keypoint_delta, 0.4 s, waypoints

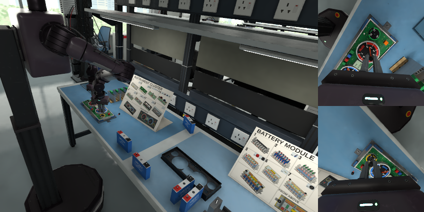R -348 686 1119, 1 99 14, -100 0 7, 12. L -459 679 1303, -1 100 0, 26 0 96, 12. Base. Camera 764, 4 48 88, 100 -9 0

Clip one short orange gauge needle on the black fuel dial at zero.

R499500501489500501513500499 L497512486498500490504501513 B500500500
